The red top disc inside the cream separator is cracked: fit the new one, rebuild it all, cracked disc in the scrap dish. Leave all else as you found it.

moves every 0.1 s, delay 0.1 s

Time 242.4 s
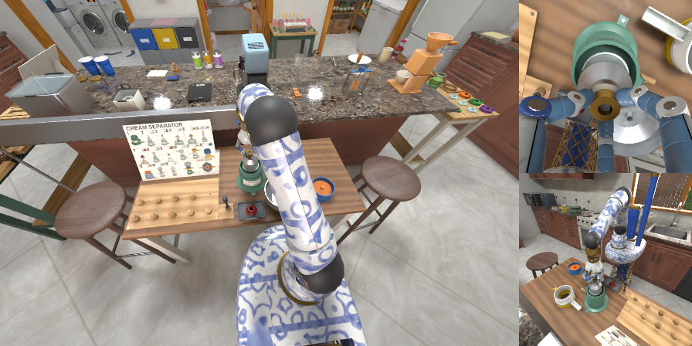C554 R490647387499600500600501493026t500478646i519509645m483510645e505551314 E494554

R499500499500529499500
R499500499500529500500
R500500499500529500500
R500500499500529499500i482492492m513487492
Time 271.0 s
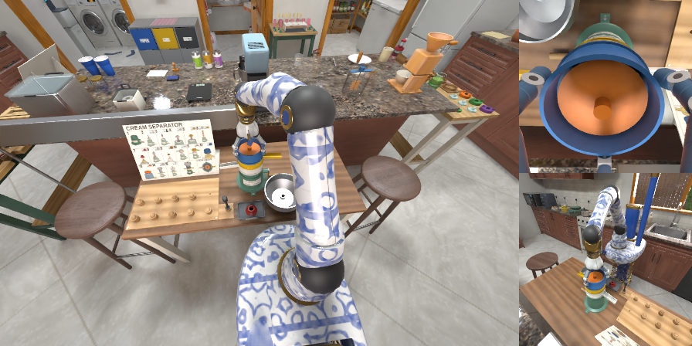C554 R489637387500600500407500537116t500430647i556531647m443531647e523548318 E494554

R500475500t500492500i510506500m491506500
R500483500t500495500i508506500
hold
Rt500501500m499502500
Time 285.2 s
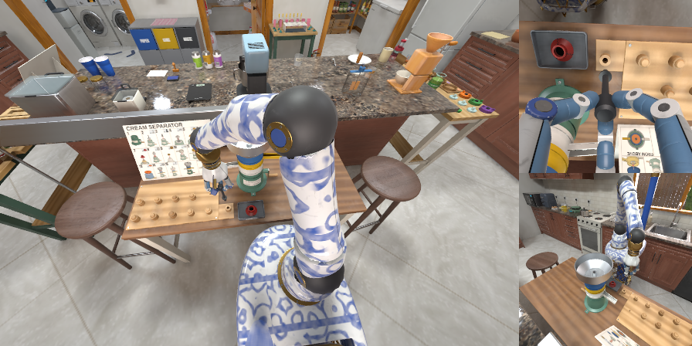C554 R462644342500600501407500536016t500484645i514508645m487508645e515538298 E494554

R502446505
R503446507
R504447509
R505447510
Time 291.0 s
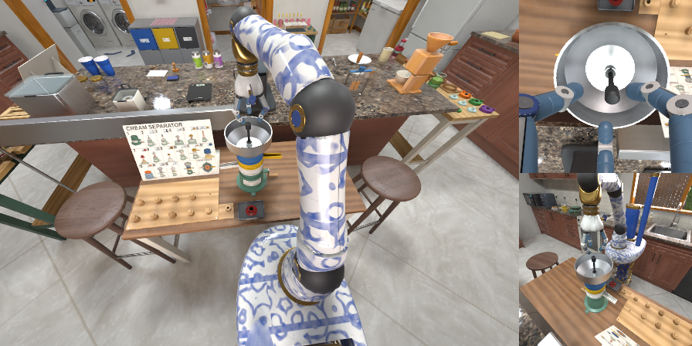C554 R496593381500600501407500536063t500459647i534519647m466519647e527538304 E494554

R535494465
R536496464
R536498464
R536500464
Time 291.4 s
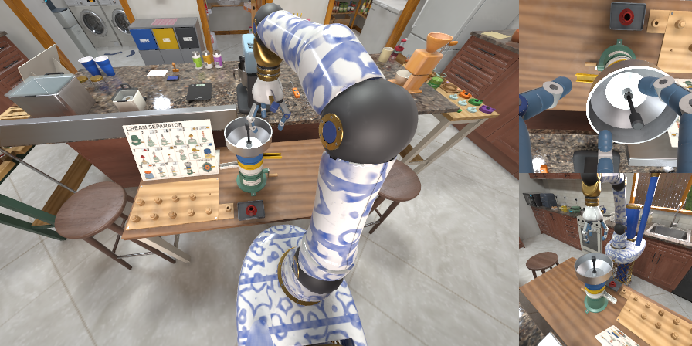C554 R511591366500600501407500536079t500452647i541524647m459524647e533531285 E494554

R533501466
R530501470
R524501477499500500500
R517501484
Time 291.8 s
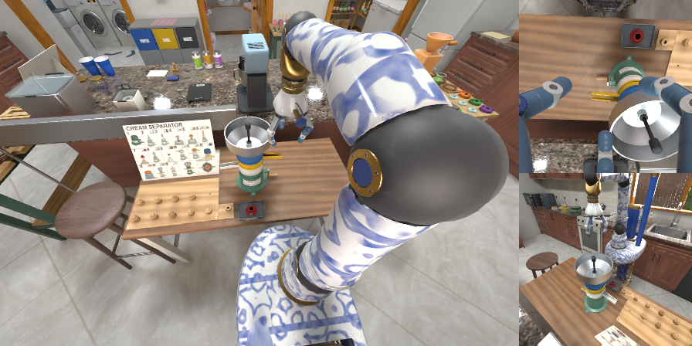C554 R524592352500600501407499536079t500452647i541524647m459524647e534530271 E494554

R509501492
hold
R500500500
hold
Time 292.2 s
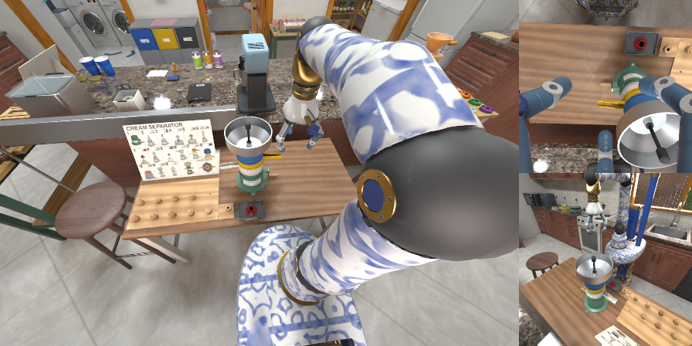C554 R527592349500600500407500536079t500452647i541524647m459524647e534530268 E494554

hold
hold
hold
hold
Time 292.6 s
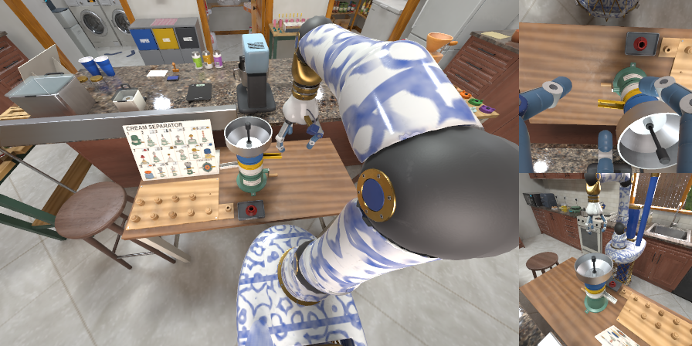C554 R527592349500600500407500536079t500452647i541524647m459524647e534530268 E494554

hold
hold
hold
hold
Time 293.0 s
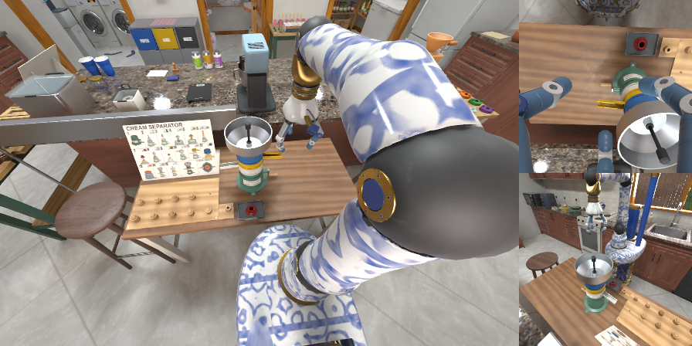C554 R527592349500600500407500536079t500452647i541524647m459524647e534530268 E494554

done
